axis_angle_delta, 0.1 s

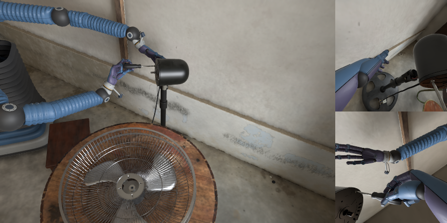R 915 -410 830, 79 -30 53, 5 90 43, 16, tips 14 25 144, 24 53 142, 6 60 142, -9 35 58. L 1046 -357 763, -11 -86 -49, -88 -15 45, 5, tips 62 -120 84, 26 -137 132, -5 -143 138, -21 -132 135. Camera 765 -1476 1616, 23 65 -73, 96 -29 5

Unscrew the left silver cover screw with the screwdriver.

right position: 0.1 -0.1 0.0; rotation: 0.99 -0.12 -0.07 10.5; gripper: 0.1; thumb: 0.2 2.6 -0.2; index: -0.2 -0.9 -0.4; middle: 0.0 -1.6 -0.8; ring: 0.0 -0.1 0.0
left position: 0.0 0.0 0.0; gripper: 0.5; thumb: 0.0 -0.1 0.0; middle: 0.0 0.0 0.0; ring: 0.0 -0.1 0.0
